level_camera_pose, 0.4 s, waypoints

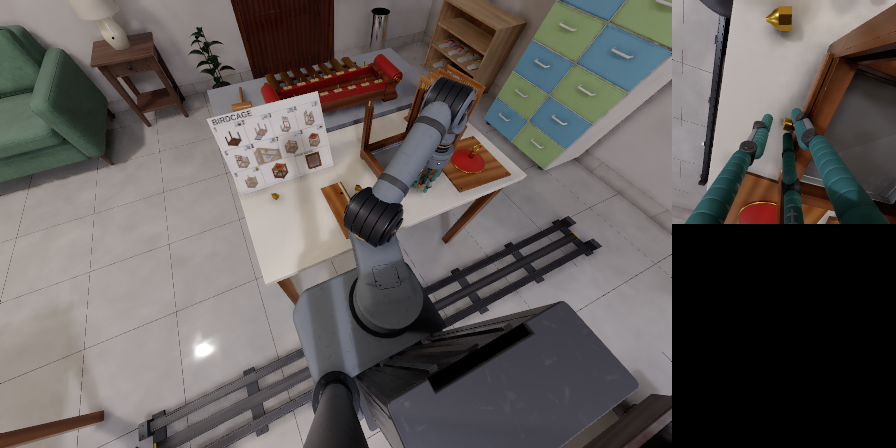R 352 760 616, 1 100 -3, -100 1 8, 36. Base. Camera 802, 0 87 50, 100 0 0
R588690404501600497400501508036 B500500500

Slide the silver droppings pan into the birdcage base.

R588688404501600498400501508033
